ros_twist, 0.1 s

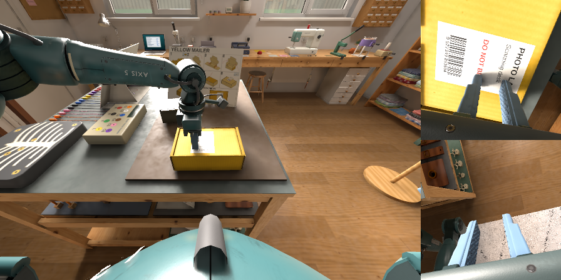R 243 -438 158, 28 -1 -96, -1 -100 0, 33. L 453 50 94, 1 1 -100, -100 -2 -1, 26. Base. Head 0 42. Camera 112 0 409, 74 0 -67, 0 -100 0

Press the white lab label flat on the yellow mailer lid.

right_twist: {linear: {x: 0.000, y: 0.000, z: 0.000}, angular: {x: 0.00, y: 0.00, z: 0.00}}
right_gripper: {position: 0.033}
left_twist: {linear: {x: 0.000, y: 0.000, z: 0.000}, angular: {x: 0.00, y: 0.00, z: 0.00}}
left_gripper: {position: 0.026}
cmd_vel: {linear: {x: 0.000, y: 0.000}, angular: {z: 0.00}}
head: {pan: 0.00, tilt: 0.00}
